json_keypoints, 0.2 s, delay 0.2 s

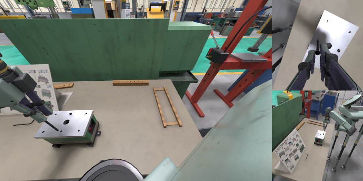R 527 109 252, 0 0 -100, 99 -16 0, 9. Base. Camera 224 -48 503, 61 -42 -67, -57 -82 0
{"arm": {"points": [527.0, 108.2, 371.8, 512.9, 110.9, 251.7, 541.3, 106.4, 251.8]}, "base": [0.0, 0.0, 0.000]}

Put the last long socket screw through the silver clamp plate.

{"arm": {"points": [527.7, 103.9, 369.9, 513.4, 106.3, 250.0, 539.5, 102.0, 249.7]}}
